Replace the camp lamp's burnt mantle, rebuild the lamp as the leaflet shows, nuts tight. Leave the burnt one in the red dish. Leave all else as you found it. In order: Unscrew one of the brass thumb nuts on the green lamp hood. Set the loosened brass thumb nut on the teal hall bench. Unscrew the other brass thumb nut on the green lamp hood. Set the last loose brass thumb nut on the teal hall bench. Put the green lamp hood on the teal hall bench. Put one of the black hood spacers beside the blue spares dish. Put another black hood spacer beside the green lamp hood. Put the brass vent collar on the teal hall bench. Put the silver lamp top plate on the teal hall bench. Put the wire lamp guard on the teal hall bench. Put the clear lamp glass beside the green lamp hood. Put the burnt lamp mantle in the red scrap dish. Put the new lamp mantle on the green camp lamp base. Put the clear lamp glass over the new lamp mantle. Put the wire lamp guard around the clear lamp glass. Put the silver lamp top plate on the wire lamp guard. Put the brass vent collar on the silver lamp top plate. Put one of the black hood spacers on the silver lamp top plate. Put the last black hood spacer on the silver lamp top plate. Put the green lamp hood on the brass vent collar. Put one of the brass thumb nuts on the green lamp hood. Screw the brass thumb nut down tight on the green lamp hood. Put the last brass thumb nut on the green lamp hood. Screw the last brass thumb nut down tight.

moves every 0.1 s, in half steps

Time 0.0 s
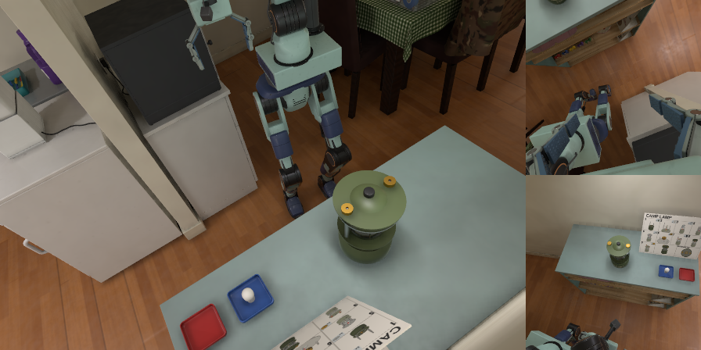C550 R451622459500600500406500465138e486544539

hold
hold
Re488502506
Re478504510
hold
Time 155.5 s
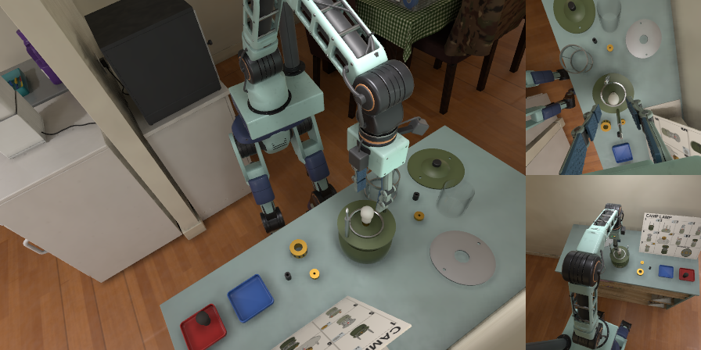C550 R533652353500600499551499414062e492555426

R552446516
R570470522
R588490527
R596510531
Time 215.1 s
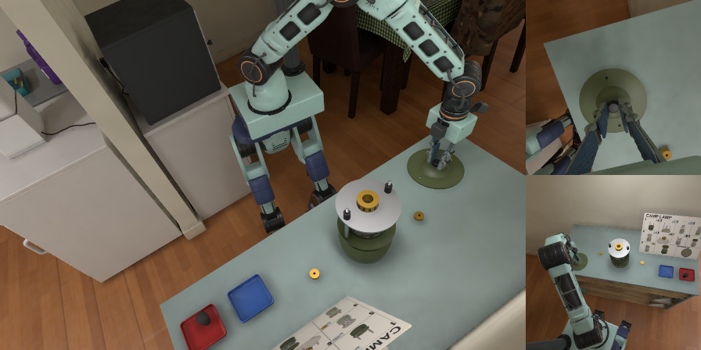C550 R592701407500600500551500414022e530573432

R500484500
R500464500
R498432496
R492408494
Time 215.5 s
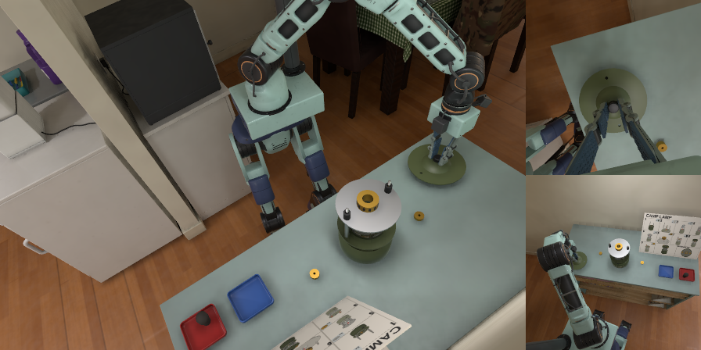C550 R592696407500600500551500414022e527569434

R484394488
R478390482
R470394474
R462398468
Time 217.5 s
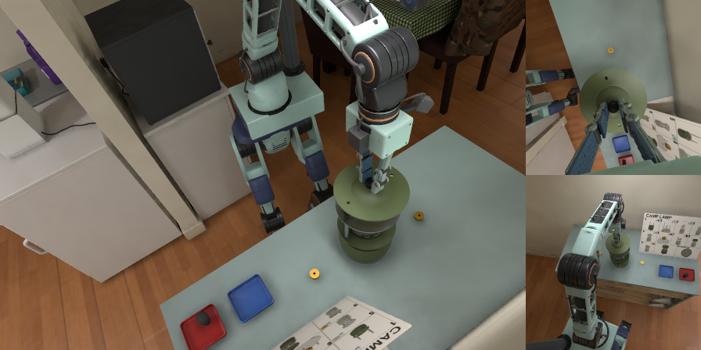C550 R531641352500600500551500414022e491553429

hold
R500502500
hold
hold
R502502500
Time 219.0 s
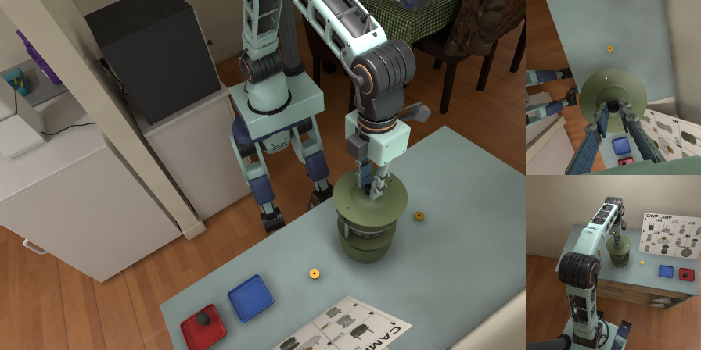C550 R531645352500600500551499414022e492553429

R500524500
R500518500
hold
hold
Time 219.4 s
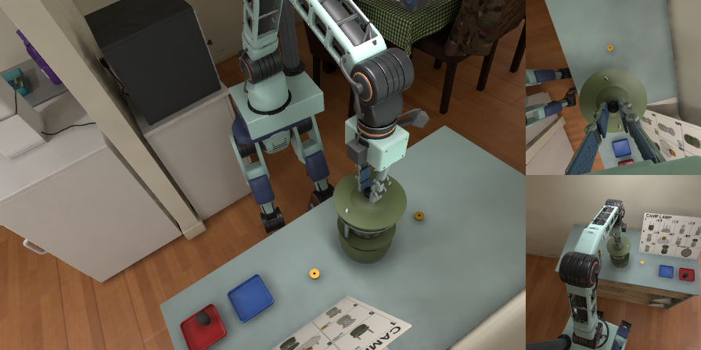C550 R531648352500600500551499414022e492554428

R502504500500500500515
hold
hold
hold
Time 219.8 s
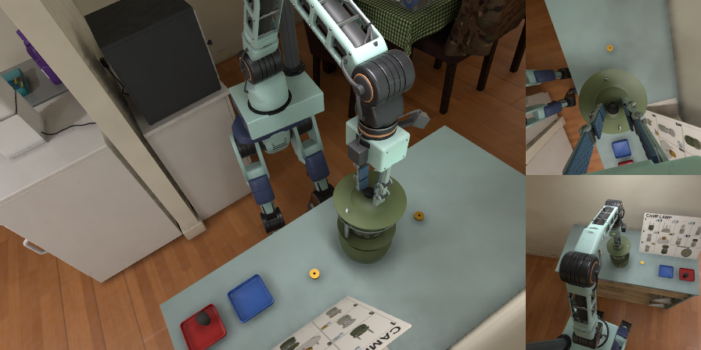C550 R531649352500600500551500414038e492554428

R498490502
R498476500
R498466500500502500500
R498466498500508500500
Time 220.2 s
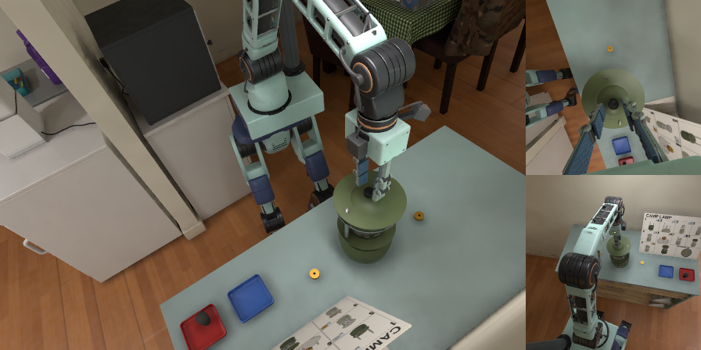C550 R531644352500600500550499414038e491553429

R494472496502520500500
R488480492500538500500
R472488484500560500500
R450492472500582500500
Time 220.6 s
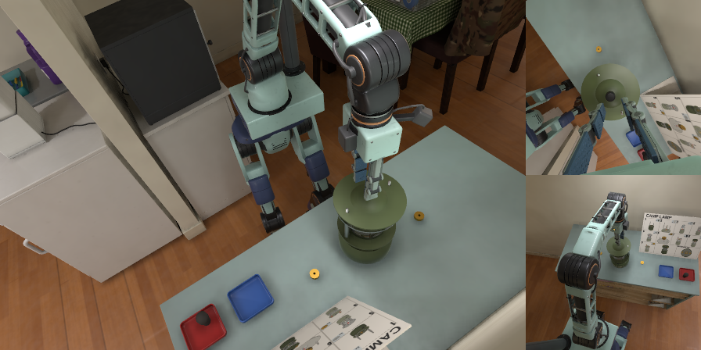C550 R526639349500600500518500402038e491553429

R430504460500598500500
R418522452500604500500
R416542451500598498500
R420560454498590498500
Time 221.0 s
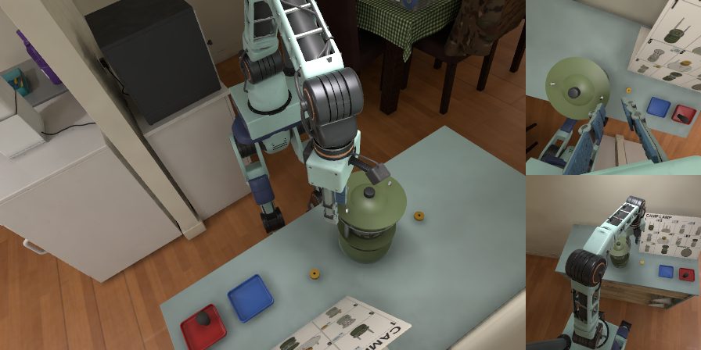C550 R509646339500600500446501416038e490556424

R430578460498584500500
R444590466500574502500
R456600472500568500500
R468602480498560500500e520532462
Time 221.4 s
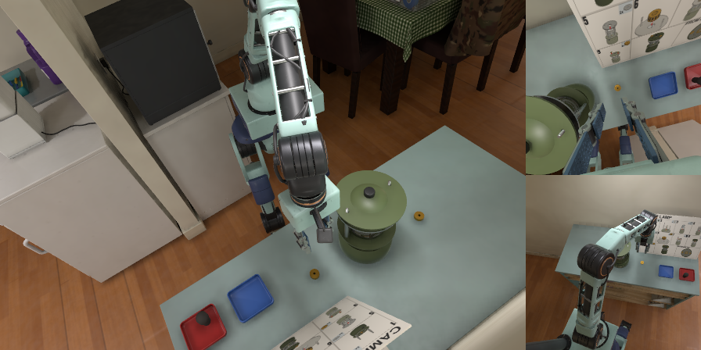C550 R498666332500600501410501457038e491562414

R476606488498552500500
R486610492498542500500
R492608494498528500500
R498598498
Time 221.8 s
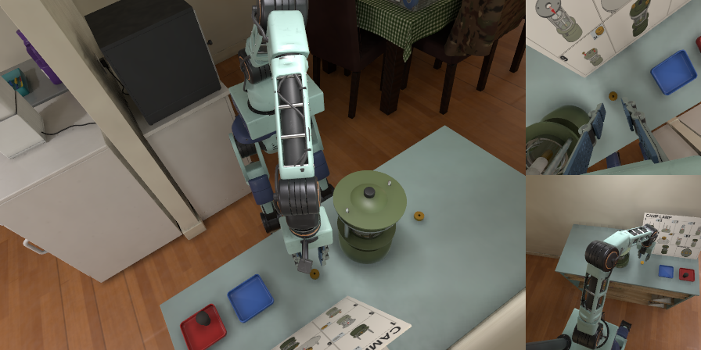C550 R495689330500600501402500483038e495570405

R500578500
R500550500
R500524500
hold
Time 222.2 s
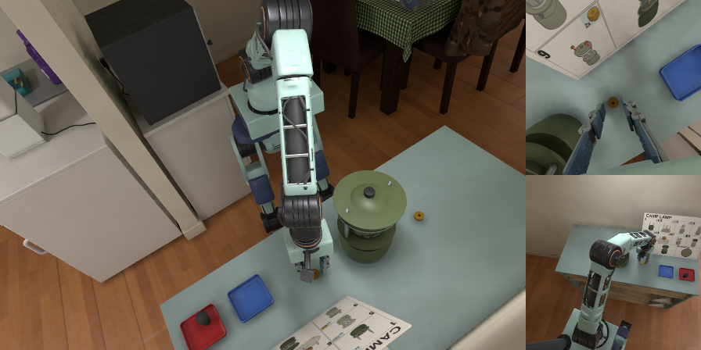C550 R495699330500600500402500482038e496576401

hold
R500500500
hold
R500504500
R502512500
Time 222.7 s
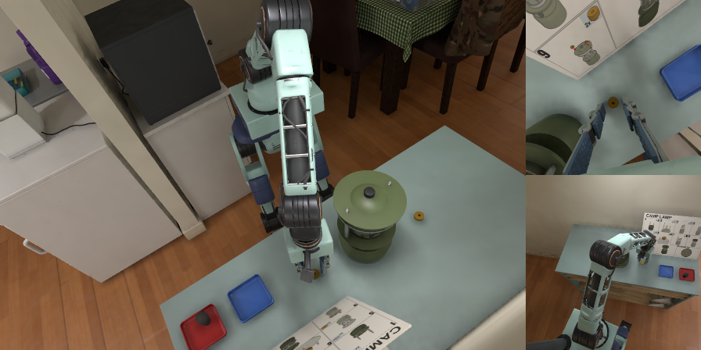C550 R495699330500600500402500482038e496576401

R502520500
R500524500
R500522500
R500514500
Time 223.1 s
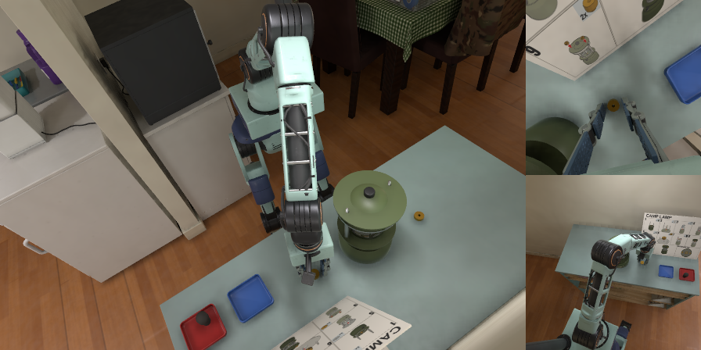C550 R495704330500600500402500482038e497578399

R500506500
R500502500
R500502500500500500482
hold
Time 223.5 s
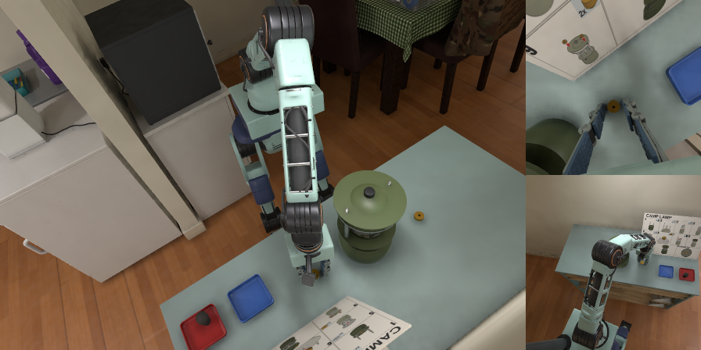C550 R495705330500600500402500482035e497578399

hold
hold
hold
hold
R500498500500500500494
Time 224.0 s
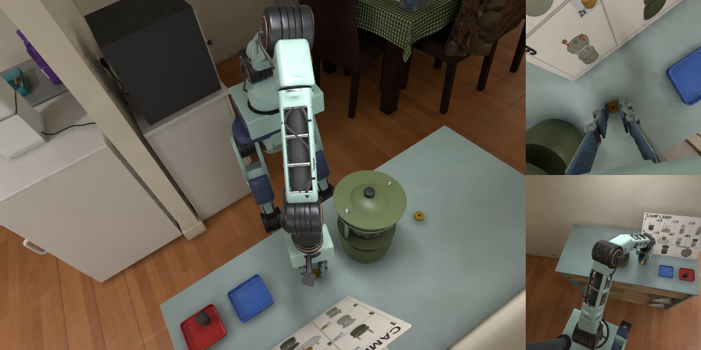C550 R495705330500600500402500482023e497579399

hold
hold
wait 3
R500486500
R500466500500498500500
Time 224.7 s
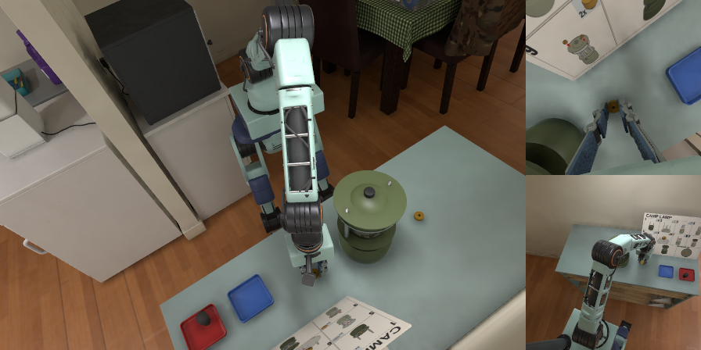C550 R495703330500600500402500482023e496578399

R502436502500486500500
R504412504500470502500
R508398506502448502500
R512394508502430500500
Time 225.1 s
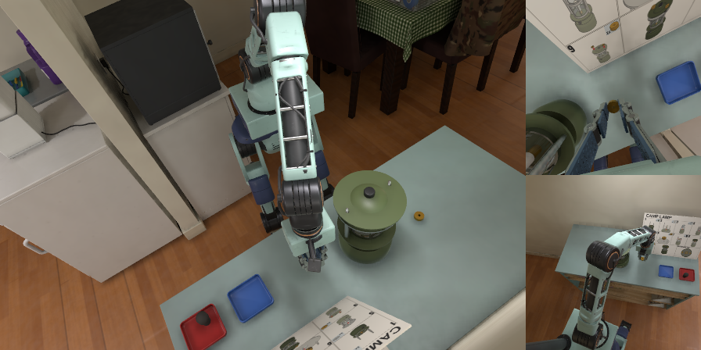C550 R496686331500600500408500461023e494569406

R516392510502416500500e478458542
R520396514502410502500
R530400516502400502500
R534406518502394500500
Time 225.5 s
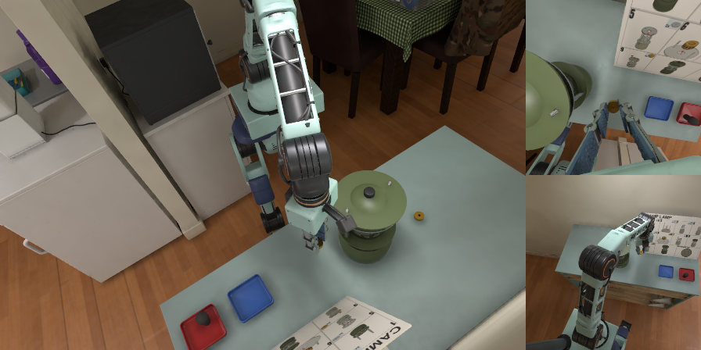C550 R501663334500600500454499411023e489561415

R538418522502390500500
R540432524502388502500
R540448524502388502500
R538460522502394500500
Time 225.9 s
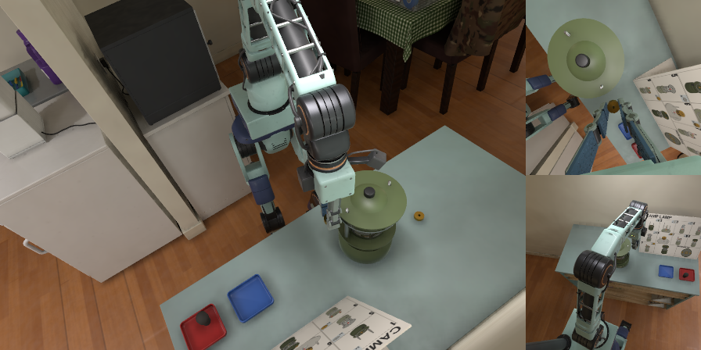C550 R509648339499600500535500406023e485556421

R532474518502404500500
R526484514500416500500
R522492512500428500500
R516498510502438500500
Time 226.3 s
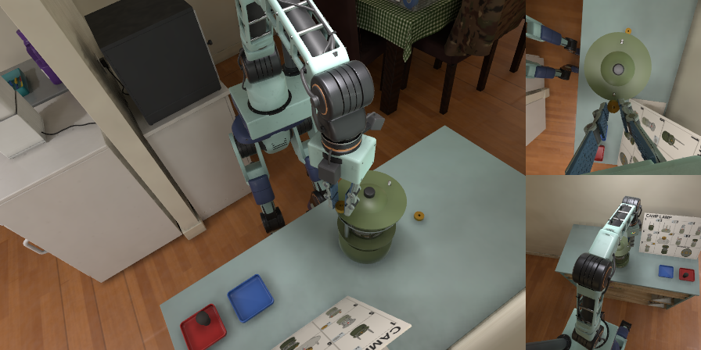C550 R514644342500600500581500441023e484555423

R510500508502448500500
R508502504500456500500
R508502504500462500500
R506502502500466500500
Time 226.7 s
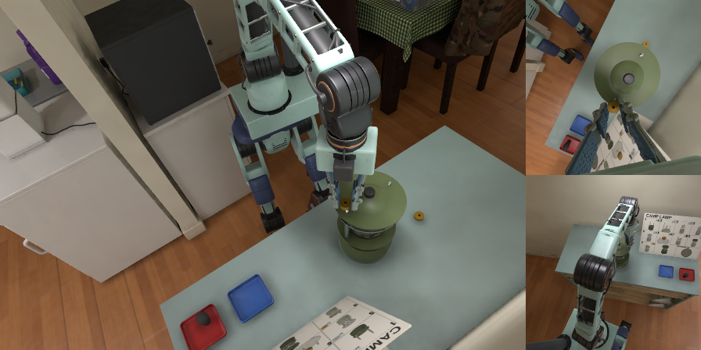C550 R517644344500600500598500478023e483555423

R504502502500470500500
R502504502500472500500
R502506502500478500500
R502508502500484500500
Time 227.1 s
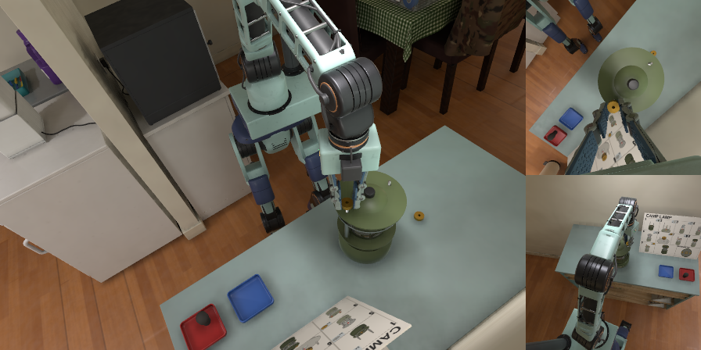C550 R518645344500600500600500499023e482555423

hold
R500502500500498500500
hold
hold
hold
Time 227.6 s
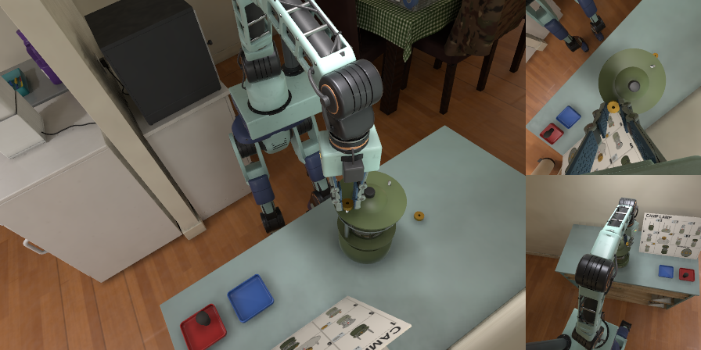C550 R518645344500600500600500503023e482555423

R500508500
R500516500
R500518500
R500514500
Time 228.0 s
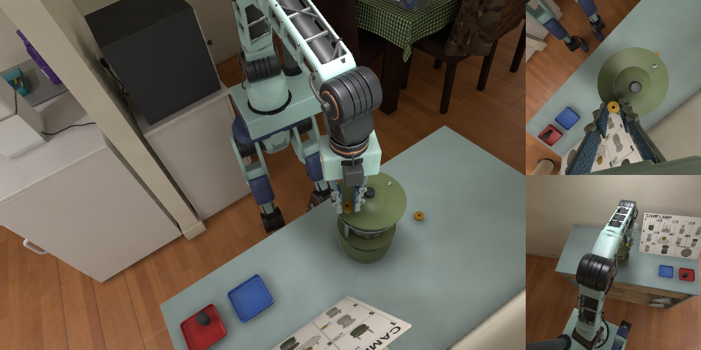C550 R518649344500600500600500503023e482555422

R500508500
R500504500
hold
hold
hold
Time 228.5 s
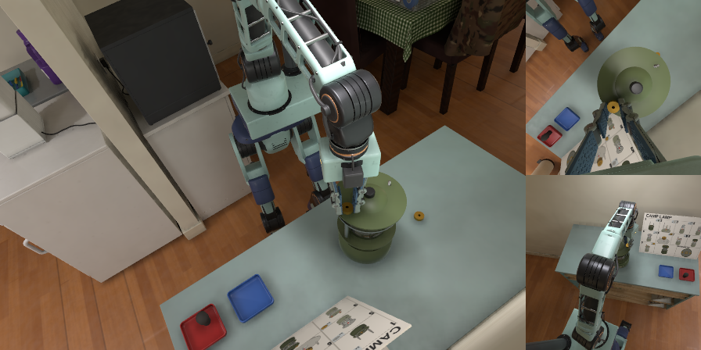C550 R518649344500600500600500503023e482555422

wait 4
R502500498
R502502498
hold
hold
R502502498500546500500
R502502498500594498500e522498508
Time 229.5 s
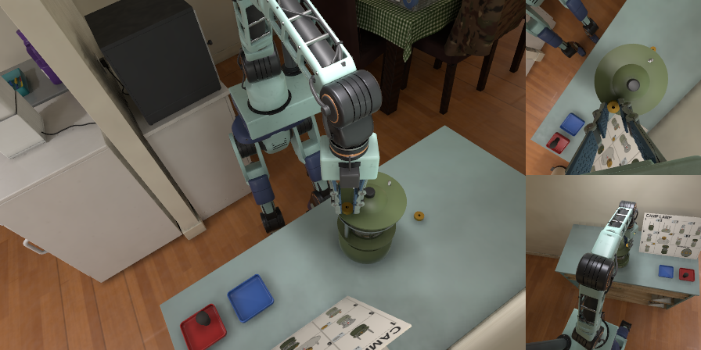C550 R518650344500600500598500480023e483555422

R502502498498612498500
R502502498498616500500
R502502498498616500500
R502504498498616498500
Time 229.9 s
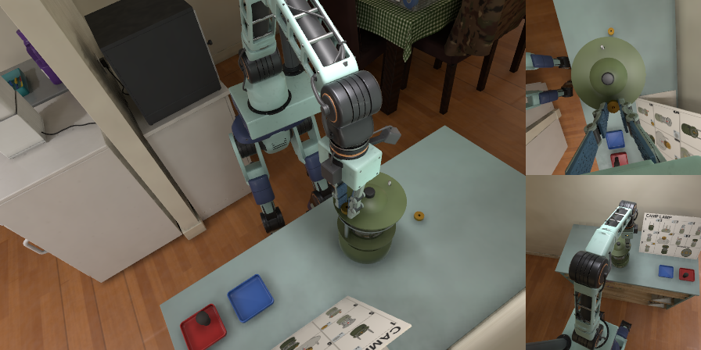C550 R518650344500600500549500413023e487555423

R502504498498614498500
R502504498498616498500
R502504498498616500500
R502504498498614498500
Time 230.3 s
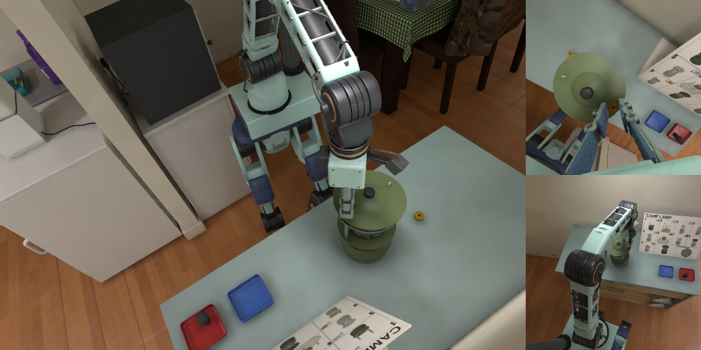C550 R518650344500600500467500406023e491555425

R502504498498614498500
R502504498498616498500
R502504498500616500500
R502504498500614498500
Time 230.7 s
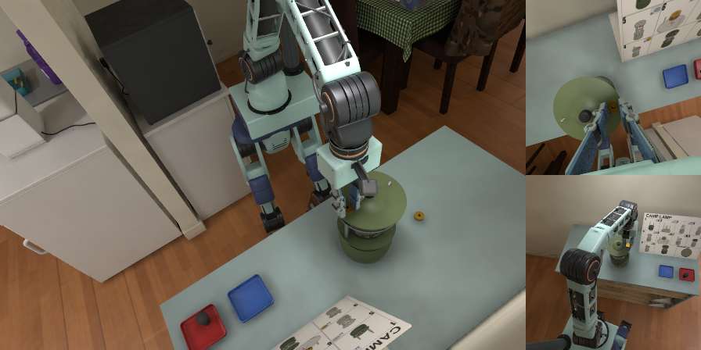C550 R518650344500600500407500462023e494556426

R502504498498616498500
R502504498498616500500e526506506
R502504498500614500500
R502504498498616498500
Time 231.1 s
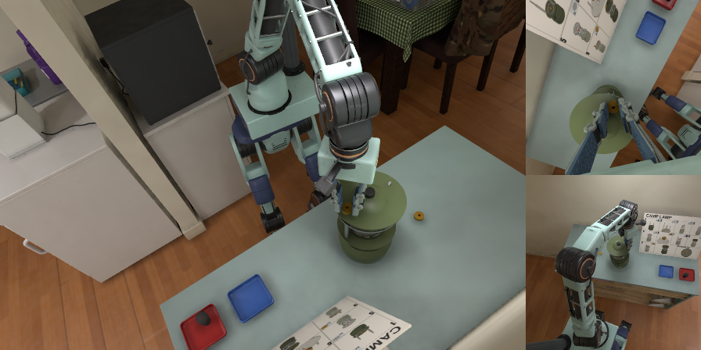C550 R518650344500600500411500545023e499557427

R502504498498616498500
R502504498500616498500
R502504498500614500500
R502504498498616500500
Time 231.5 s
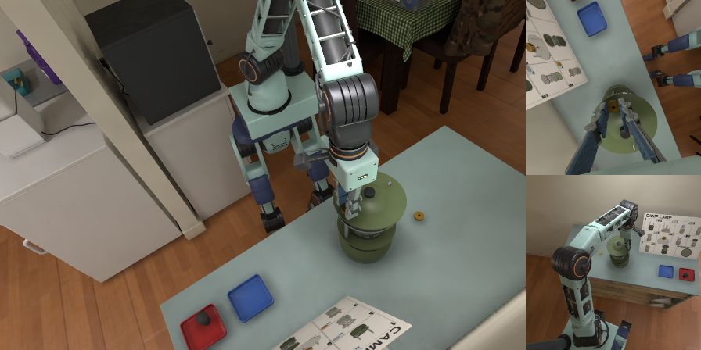C550 R518650344500600501465499594023e503558428

R502502498498616500500e532508508
R502502498498616500500
R502502498498614500500
R500502498498606500513
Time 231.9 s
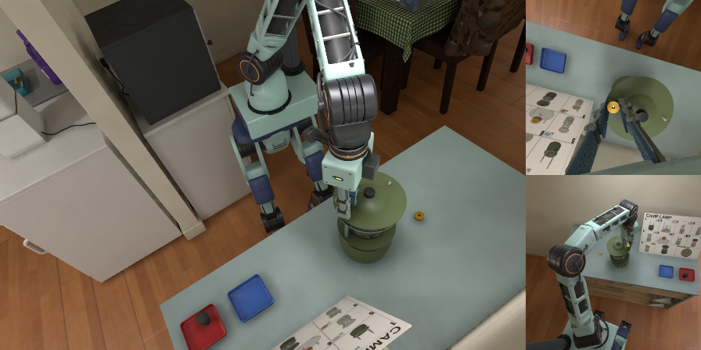C550 R518650344500600501557500582023e509560429

R500502498498566500500
R500502500498524500500
R500500502500504500500
R500500500500492500500
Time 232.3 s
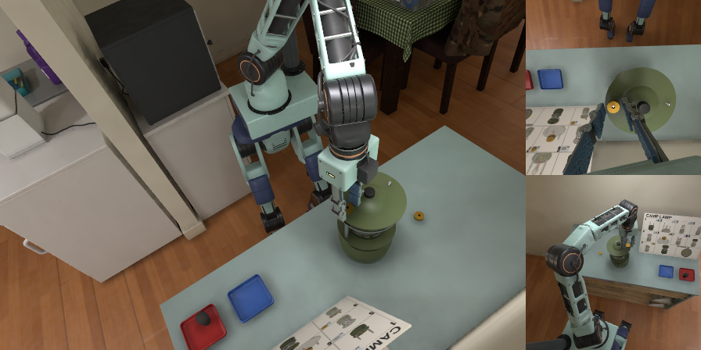C550 R518650344500600500571500570036e511560430

R500500500500450500500
R500498500500406500500
R500498500502384502500
R500498500500380502500
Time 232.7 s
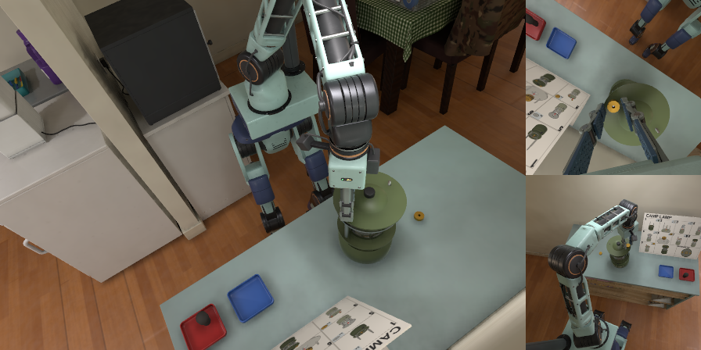C550 R518650344499600500510500599036e507559429

R500500500500380500500
R500500500500380500500
R500500498502380500500
R500500500502380502500
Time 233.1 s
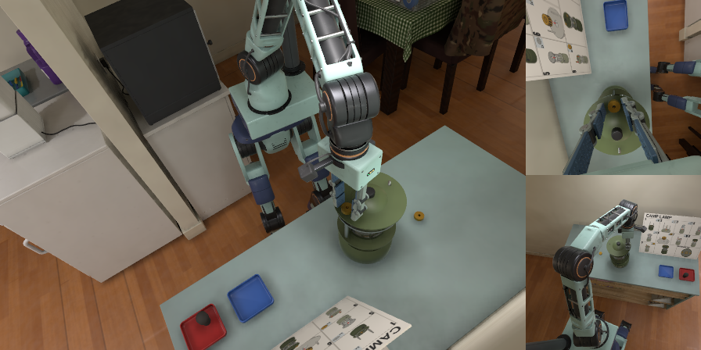C550 R518650344500600500429500570036e501557427

R500500500500380502500
R500500500500380500500e484498498
R500500500502380500500
R500500500502382500500
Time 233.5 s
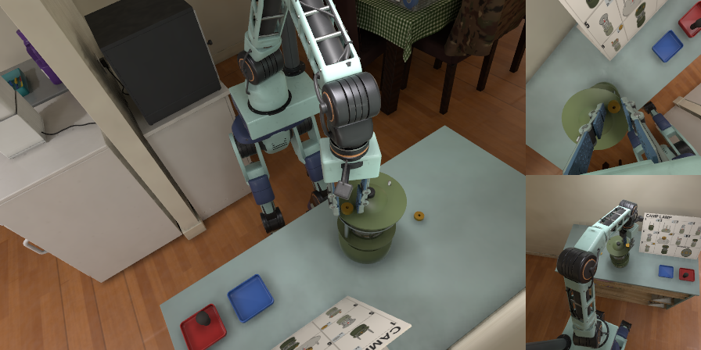C550 R518650344500600500401500488036e497556426

R500500500500380500500
R500500500500380502500
R500500500500382502500
R500500500502382500500
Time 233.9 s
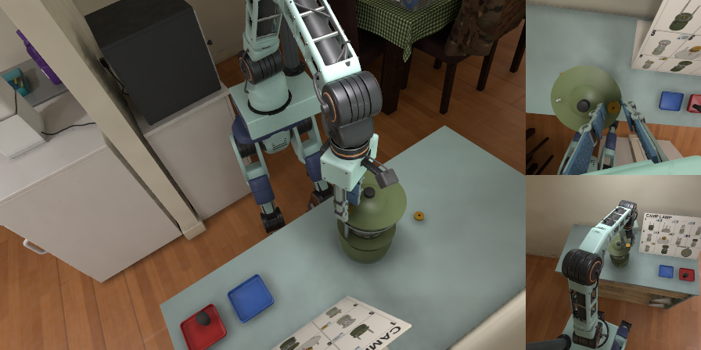C550 R518650344500600500447500415036e493556425

R500500500502380500500
R500500500500380502500
R500498500500378502500
R500498500502380500500
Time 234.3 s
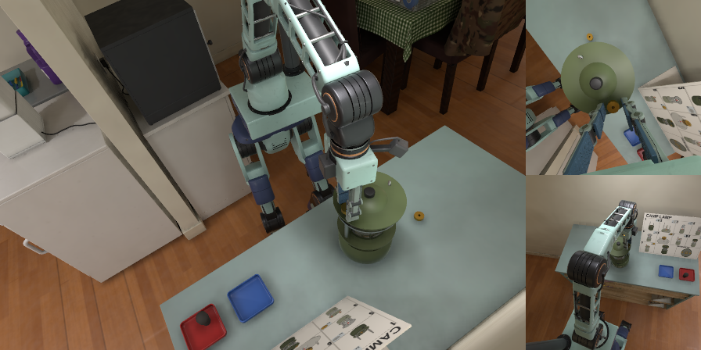C550 R518649344500600500534500406036e489555424

R500500500502380500500
R500500500500380500500
R502500500500382500500
R500500500500388502500
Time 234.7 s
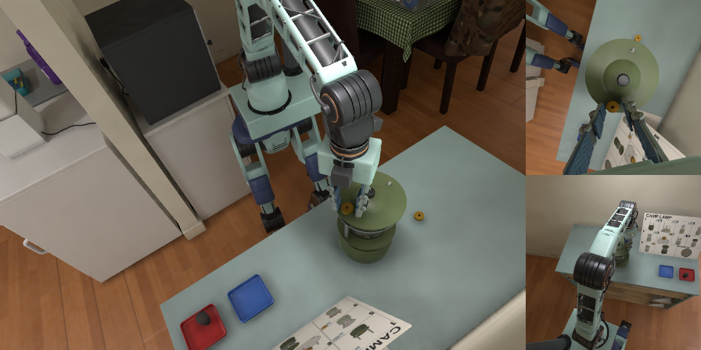C550 R518649344500600500594500466036e484555422

R500500500500430502500
R500500500500474500500
R500500500
hold
hold
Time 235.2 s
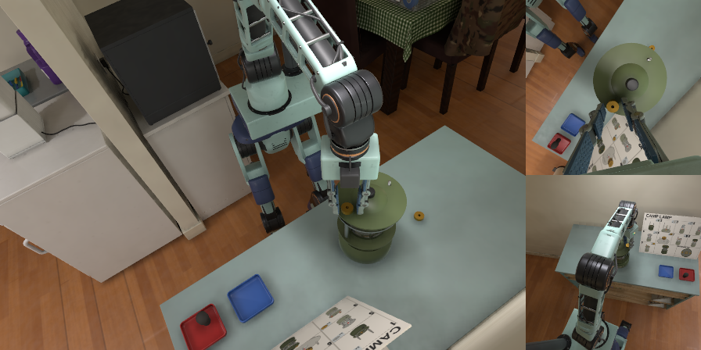C550 R518649344500600500599500487036e483555422

hold
R498500500500500500484
hold
hold
hold
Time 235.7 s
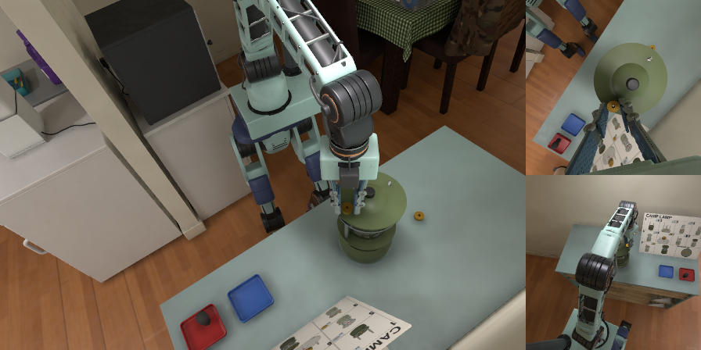C550 R518649344500600500599500487025e483555422

hold
R502500500500500500494
R502502500500508500500
R502502500500550500500
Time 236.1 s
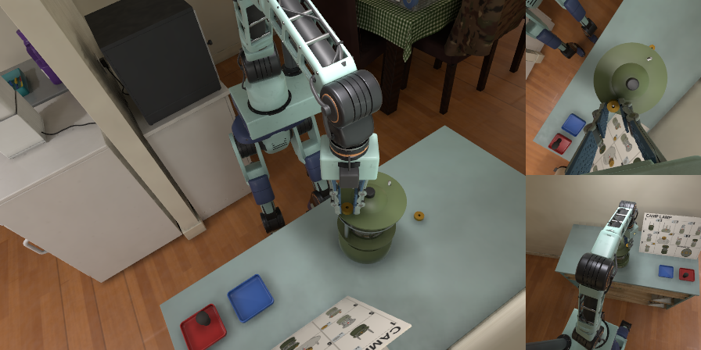C550 R518649344500600500599500486025e483555422

R502502500500596498500
R502504500498616498500e524498508
R502504500498618498500
R502504500498620498500
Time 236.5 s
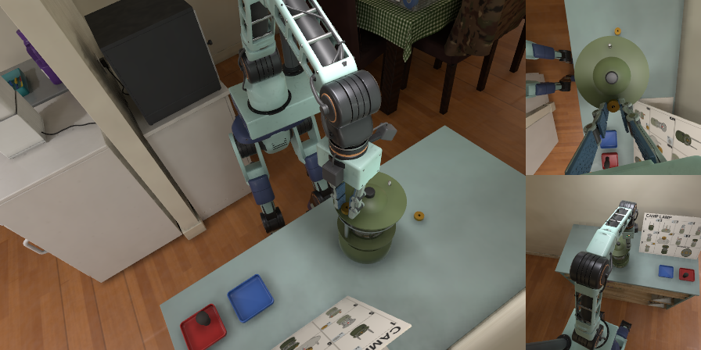C550 R518650344500600500559500419025e487555423

R502504500500620498500
R502504498500620498500
R502504498500620500500
R502504498498620500500
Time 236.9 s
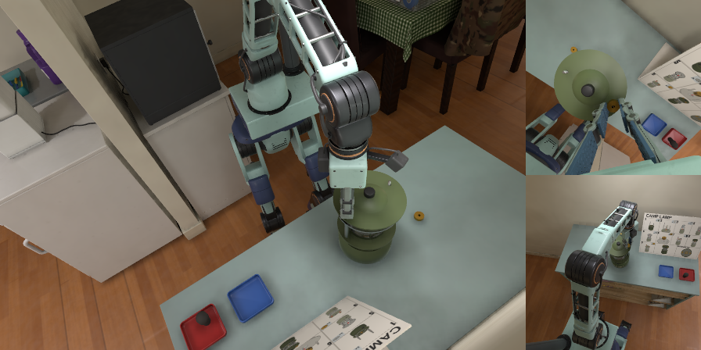C550 R518650344500600500474500403024e491555424

R502504498498620498500
R502504498498620498500
R502504498500620500500
R502504498500620500500
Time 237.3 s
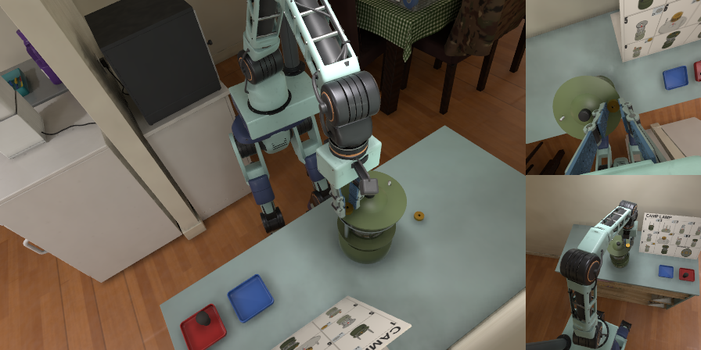C550 R518650344500600500408500461024e495556426

R502504498498618498500e526504508
R502504498498618498500
R500504498498622500500
R500504498500622500500
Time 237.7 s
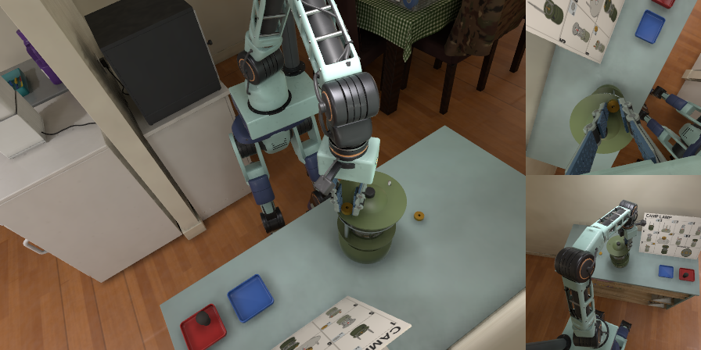C550 R518650344500600500412500547024e500557427

R500504498498620500500
R500504498498620500500
R500504498498620500500
R498504498498622498500
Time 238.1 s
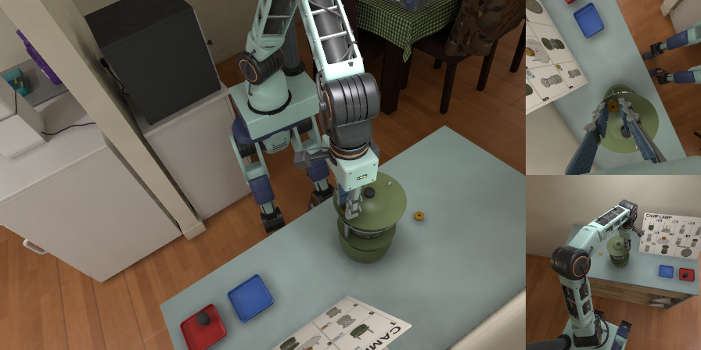C550 R518650344500600500481500598024e504558428

R498504500498622498500
R498504500500620500500e536512506
R500504500500610502512
R500504500500570502500
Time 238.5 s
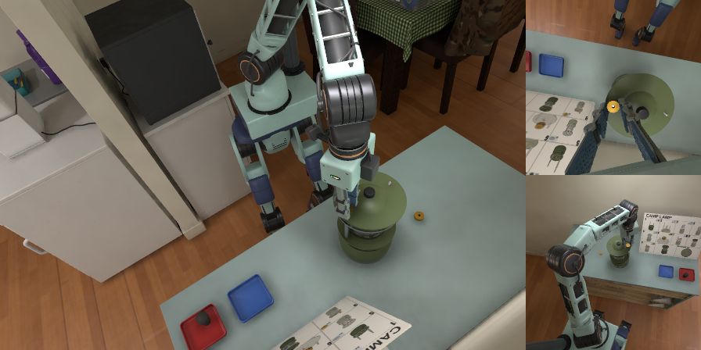C550 R518650344500600500564500577026e511560430

R498502500
hold
R500500502500492500500
R500498500500450500500
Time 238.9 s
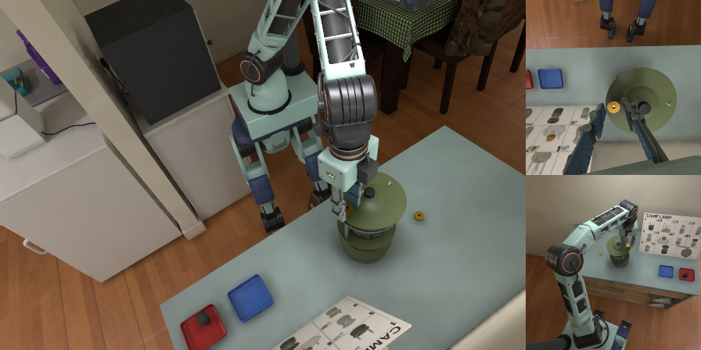C550 R518650344500600500571500570037e511560430

R500498500502404500500
R498498500502384502500
R500500500500380500500
R502500500500382500500
